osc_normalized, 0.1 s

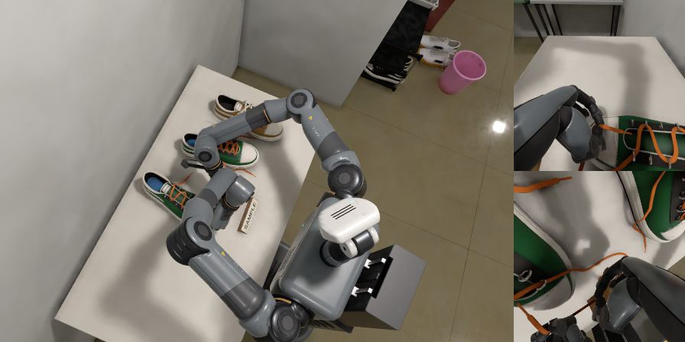R 402 -67 77, -58 70 -42, -19 -62 -76, 0, tips 17 39 108, 24 50 109, 6 45 63, -14 43 56. L 429 8 80, 58 -3 -82, 41 -85 32, 0, tips 16 -38 108, 24 -50 109, 6 -45 63, -14 -43 56. Base. Camera 238 274 1452, 8 -35 -93, -86 -50 11

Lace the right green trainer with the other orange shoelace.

[0.001, 0.001, -0.005, 0.000, 0.000, 0.000, 1.00, 0.000, 0.000, 0.000, 0.000, 0.000, 0.000, 0.000, 0.000, 0.000, 0.000, 0.000, 0.000, 0.000, -0.003, -0.001, 0.000, -0.001, 0.095, 1.00, 0.000, 0.000, 0.000, 0.000, 0.000, 0.000, 0.000, 0.000, 0.000, 0.000, 0.000, 0.000, 0.000, 0.000, 0.000]
